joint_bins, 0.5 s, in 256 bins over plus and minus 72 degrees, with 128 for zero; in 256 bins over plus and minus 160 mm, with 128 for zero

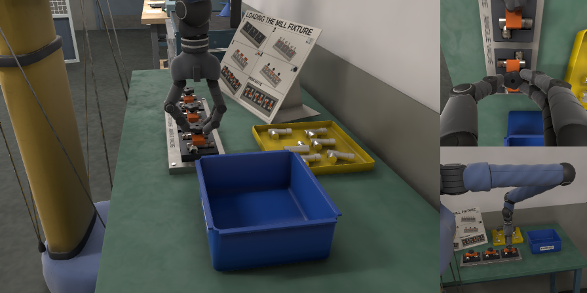R joints 84 76 -120 126 -60 -22 129, 447 -461 89, 1 1 -100, 100 9 1, 29, tips 0 -30 176, 15 22 178, -15 21 177. Torso joints 932. Base. Camera 485 -1256 456, 2 88 -47, 100 -2 0

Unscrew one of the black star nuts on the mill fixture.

128 127 128 127 128 128 38 23 128 128 128 128 128 128 128 128 128 130 128 128 128
